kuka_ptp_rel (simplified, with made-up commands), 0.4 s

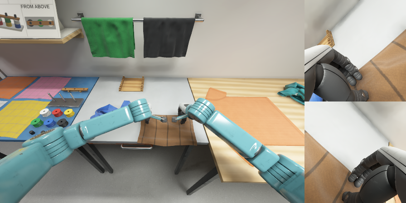R joints 46 29 -47 107 17 -84 50, 551 -151 790, 2 0 -100, 100 -1 2, 20, tips 15 29 124, 21 64 125, 4 65 125. L joints 63 16 -71 95 18 -85 68, 552 25 791, 2 0 -100, -100 1 -2, 21, tips 15 -29 124, 21 -66 126, 4 -64 125. Torso joints 233. Base. Head 0 45. Camera 180 0 1290, 71 0 -71, 0 -100 0

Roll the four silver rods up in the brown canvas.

R: PTP_REL {A1 1.62, A2 -1.21, A3 0.23, A4 -3.44, A5 0.62, A6 1.25, A7 -1.33}
R: GRIP(0.0)
R: SET_thumb({thumb_x 1.9, thumb_y 14.8, thumb_z -4.1})
R: SET_index({index_x 0.0, index_y -9.9, index_z -2.2})
R: SET_middle({middle_x 0.0, middle_y -5.5, middle_z -2.3})
L: PTP_REL {A1 0.97, A2 -1.02, A3 0.66, A4 -3.50, A5 0.75, A6 1.83, A7 -1.56}
L: GRIP(21.9)
